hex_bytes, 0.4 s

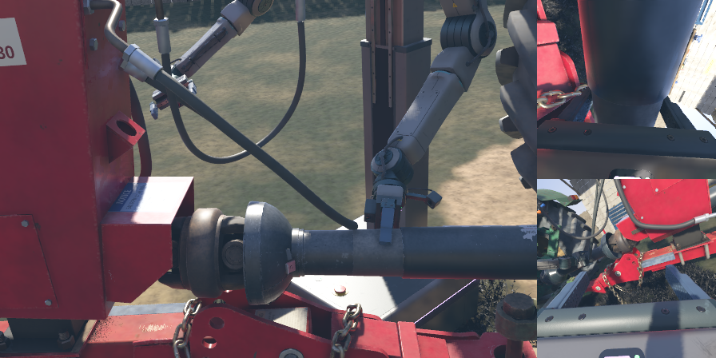R -310 503 1618, 14 7 -99, -92 38 -11, 110. L 158 621 966, -23 41 -88, -1 -91 -42, 89. Camera 1315, -4 42 91, 100 9 0

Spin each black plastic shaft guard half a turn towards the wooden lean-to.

8008008018008008000008158067FA84E8007F74A7
